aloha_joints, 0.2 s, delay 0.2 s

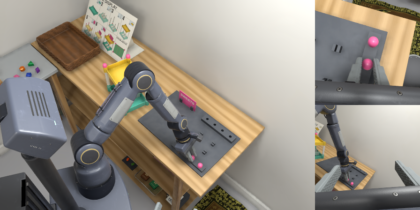R joints 6 -31 -19 139 67 65 39, 301 -158 446, 60 80 -7, 74 -52 43, 110. L joints 9 46 -4 105 29 15 89, 508 189 46, 28 -34 -90, -76 -65 1, 21. Torso joints 583. Base. Camera 174 -429 1327, 16 59 -79, 97 -26 0
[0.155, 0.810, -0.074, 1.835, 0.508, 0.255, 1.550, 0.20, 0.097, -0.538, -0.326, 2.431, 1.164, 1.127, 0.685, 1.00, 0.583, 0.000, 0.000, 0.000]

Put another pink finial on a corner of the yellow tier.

[0.117, 0.613, -0.157, 1.906, 0.438, 0.343, 1.697, 0.00, 0.097, -0.538, -0.326, 2.431, 1.164, 1.126, 0.685, 1.00, 0.583, 0.000, 0.000, 0.000]
